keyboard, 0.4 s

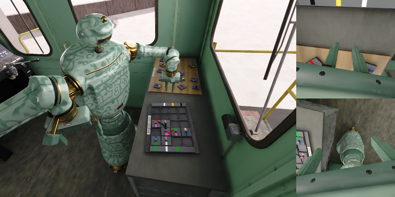R -247 412 250, 0 100 1, -96 1 -28, 110. L 113 593 699, 0 100 -1, -97 0 24, 30. Base. Camera 662, -3 69 72, 100 5 0

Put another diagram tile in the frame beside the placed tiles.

L> d18 f1 w89 e15
